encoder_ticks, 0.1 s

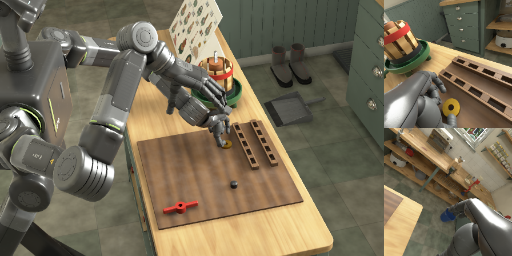R joints 111 44 -63 101 -102 104 -134, 458 -206 514, 7 -5 -100, 99 9 7, 96, tips 15 -12 123, 21 106 124, 4 106 125, -13 107 122, -28 104 102. L joints 55 38 -78 92 23 -93 138, 531 261 35, 32 -8 -94, -24 -97 0, 28, tips 16 -17 108, 16 -77 110, 7 -43 74, -10 -40 66, -21 -39 59. Torso joints 382. Base. Camera 524 -1361 1357, -5 79 -62, 100 4 -4
3312,2553,1326,3201,893,3230,525,96,15,-12,123,21,106,124,4,106,125,-13,107,122,-28,104,102,2674,2477,1163,3092,2308,990,3618,28,16,-17,108,16,-77,110,7,-43,74,-10,-40,66,-21,-39,59,382,0,0,2048

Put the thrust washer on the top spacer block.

3312,2553,1326,3201,893,3230,525,96,15,-12,123,21,106,124,4,106,125,-13,107,122,-28,104,102,2668,2472,1161,3085,2301,997,3624,32,16,-14,108,16,-79,109,7,-43,74,-10,-40,66,-21,-39,60,382,0,0,2048
